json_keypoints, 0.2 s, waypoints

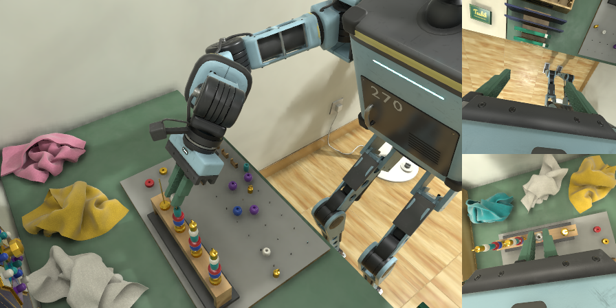R 670 -99 194, 51 0 -86, 0 -100 0, 16. L 356 325 352, 0 0 -100, 0 -100 0, 110. Base. Camera 821 311 743, -40 -57 -72, -82 57 0
{"right": {"points": [607.9, -98.9, 296.7, 669.5, -81.4, 193.7, 669.6, -117.2, 193.8]}, "left": {"points": [356.5, 325.3, 472.2, 356.3, 260.2, 352.2, 356.5, 390.2, 352.1]}, "base": [0.0, 0.0, 0.000]}

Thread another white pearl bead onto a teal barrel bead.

{"right": {"points": [609.1, -98.8, 283.6, 670.9, -84.5, 180.7, 670.9, -113.6, 180.8]}, "left": {"points": [356.1, 324.9, 472.3, 356.0, 259.8, 352.3, 356.1, 389.8, 352.2]}, "base": [-0.1, -0.2, 0.000]}
